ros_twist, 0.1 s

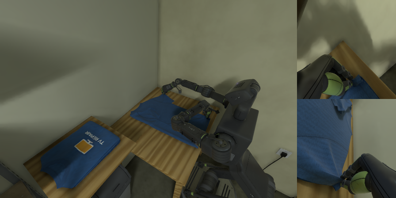R 731 -337 840, 48 -22 -85, 48 88 5, 0, tips 15 38 125, 21 51 126, 4 47 126, -12 47 122, -27 49 109. L 228 -276 830, 0 -4 -100, 12 99 -4, 0, tips 16 -40 124, 23 -52 126, 3 -49 125, -12 -47 121, -28 -49 109. Base. Camera 64 775 1745, 50 -62 -60, -79 -61 -2

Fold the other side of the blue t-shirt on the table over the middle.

right_twist: {linear: {x: 0.006, y: -0.008, z: 0.005}, angular: {x: -0.02, y: -0.04, z: 0.03}}
right_gripper: {position: 0.000}
right_thumb: {thumb_x: 0.000, thumb_y: 0.000, thumb_z: 0.000}
right_index: {index_x: 0.000, index_y: 0.000, index_z: 0.000}
right_middle: {middle_x: 0.000, middle_y: 0.000, middle_z: 0.000}
right_ring: {ring_x: 0.000, ring_y: 0.000, ring_z: 0.000}
right_little: {little_x: 0.000, little_y: 0.000, little_z: 0.000}
left_twist: {linear: {x: 0.000, y: 0.000, z: 0.000}, angular: {x: 0.00, y: 0.00, z: 0.00}}
left_gripper: {position: 0.000}
left_thumb: {thumb_x: 0.000, thumb_y: 0.000, thumb_z: 0.000}
left_index: {index_x: 0.000, index_y: 0.000, index_z: 0.000}
left_middle: {middle_x: 0.000, middle_y: 0.000, middle_z: 0.000}
left_ring: {ring_x: 0.000, ring_y: 0.000, ring_z: 0.000}
left_little: {little_x: 0.000, little_y: 0.000, little_z: 0.000}
cmd_vel: {linear: {x: 0.000, y: 0.000}, angular: {z: 0.00}}
